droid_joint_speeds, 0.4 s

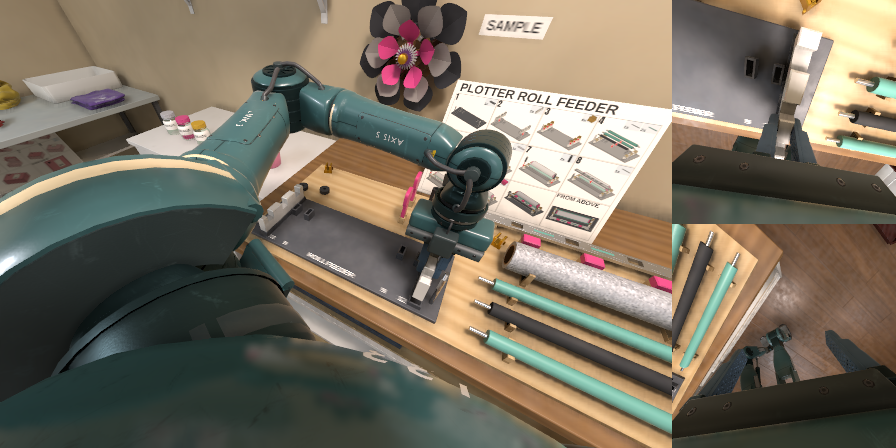R joints 144 77 -126 125 -71 98 -114, 329 -328 1042, 0 0 -100, -34 -94 0, 110. L joints 96 45 -96 120 -84 86 94, 371 146 934, -5 -2 -100, 34 -94 0, 18. Torso joints 365. Base. Head 50 45. Camera 82 62 1296, 45 54 -71, 77 -64 0

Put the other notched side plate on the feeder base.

[0.00, 0.00, 0.00, 0.00, 0.00, 0.00, 0.00, 0.00, -0.06, -0.02, -0.04, 0.00, -0.09, -0.04, -0.01, 1.00, 0.000, 0.000, 0.000, 0.000, 0.00, 0.00]
